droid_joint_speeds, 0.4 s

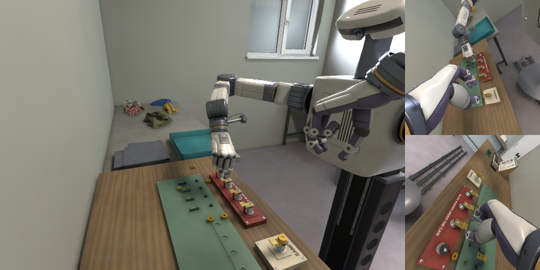R joints 98 56 -104 118 102 -48 -32, 454 -132 85, 10 -6 -99, 7 100 -5, 15, tips 15 26 124, 15 68 125, 7 44 75, -10 41 66, -21 39 60. L joints 71 52 -28 122 111 -99 -4, 380 180 292, 0 0 -100, -23 97 0, 25, tips 15 -27 124, 24 -67 125, 6 -67 125, -10 -40 66, -21 -39 59. Torso joints 660. Base. Camera 740 439 457, -32 -88 -35, -94 34 0

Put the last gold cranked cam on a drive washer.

[-0.06, -0.06, 0.12, -0.27, 0.35, -0.21, -0.52, 0.91, 0.000, 0.010, 0.000, 0.001, -0.011, 0.000, 0.000, 0.000, 0.000, 0.000, 0.000, 0.000, 0.000, 0.000, 0.000, 0.00, 0.00, 0.00, 0.00, 0.00, 0.00, 0.00, 0.74, 0.000, 0.000, 0.000, 0.000, 0.000, 0.000, 0.000, 0.000, 0.000, 0.000, 0.000, 0.000, 0.000, 0.000, 0.000, 0.000, 0.000, 0.000, 0.000]
